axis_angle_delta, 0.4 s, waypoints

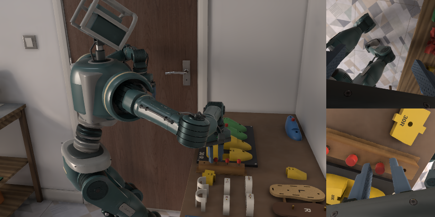R 347 -341 60, 2 -2 -100, -99 16 -2, 30. L 250 120 202, 0 -1 -100, 70 -71 1, 110. Base. Camera -352 -1244 716, 43 83 -36, 88 -48 -4

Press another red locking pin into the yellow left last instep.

right position: 0.0 0.0 -0.1; gripper: 0.0
base: 0.0 0.0 0.0
